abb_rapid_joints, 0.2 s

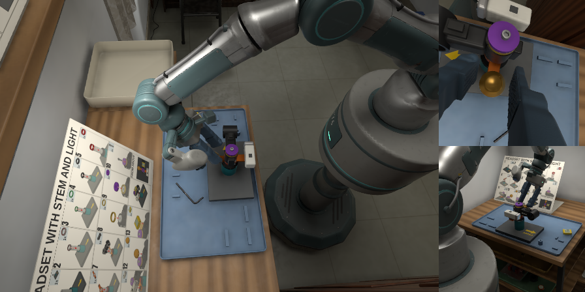R joints -21 58 71 13 84 5, 523 254 142, -58 2 -81, -16 98 13, 41. Torso joints 263. Camera 464 571 801, 8 -48 -88, -98 -22 3
MoveAbsJ [-21.4,57.9,71.1,13.2,84.3,4.6], vmax, fine, tool0;
g_MoveTo 40.8;
Set_torso [263.2];

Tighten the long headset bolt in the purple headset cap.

MoveAbsJ [-24.1,59.8,65.3,7.2,93.5,-1.5], vmax, fine, tool0;
g_MoveTo 14.8;
